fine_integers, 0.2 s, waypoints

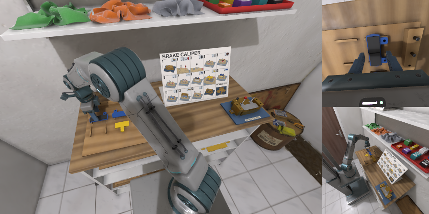R 513 344 54, 0 -1 -100, 100 -3 0, 52. Base. Head -15 49. Camera -1 130 611, 64 -17 -75, -26 -96 0
51305,34385,5386,22483,21859,-31,5172,0,0,0,-2658,8477

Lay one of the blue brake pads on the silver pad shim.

51272,34256,4715,22499,21875,30,5172,7,15,2,-2632,8482
